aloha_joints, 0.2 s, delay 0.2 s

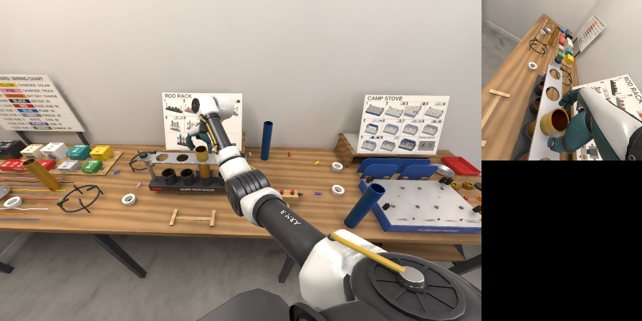R joints 59 1 57 24 -87 -38, 676 -176 287, 1 -1 -100, 75 66 0, 66, tips 15 6 124, 24 87 126, 6 88 126, -10 41 66, -21 39 59. Torso joints 454. Base. Head -28 42. Camera 67 -42 763, 65 -35 -67, -47 -88 0
[1.025, 0.024, 1.001, 0.417, -1.516, -0.660, 0.69, 0.015, 0.006, 0.124, 0.024, 0.087, 0.126, 0.006, 0.088, 0.126, -0.010, 0.041, 0.066, -0.021, 0.039, 0.059, 0.454, 0.000, 0.000, 0.000, -0.487, 0.733]

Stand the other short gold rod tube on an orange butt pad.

[1.075, 0.067, 1.104, 0.410, -1.642, -0.538, 0.69, 0.015, 0.006, 0.124, 0.024, 0.087, 0.126, 0.006, 0.088, 0.126, -0.010, 0.041, 0.066, -0.021, 0.039, 0.059, 0.454, 0.000, 0.000, 0.000, -0.486, 0.733]
